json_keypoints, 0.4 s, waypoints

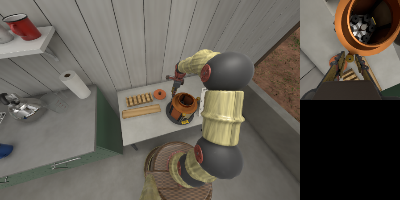R 586 -4 210, 0 -1 -100, -97 22 0, 36. Base. Camera 47 193 924, 54 1 -84, 3 -100 0
{"arm": {"points": [586.4, -2.7, 330.3, 613.5, -9.9, 210.3, 559.1, 2.6, 210.3]}, "base": [0.0, 0.0, 0.000]}

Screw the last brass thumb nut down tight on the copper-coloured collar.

{"arm": {"points": [586.7, -2.0, 330.7, 608.4, 14.0, 210.5, 564.4, -20.3, 211.0]}, "base": [-0.2, 1.0, 0.000]}
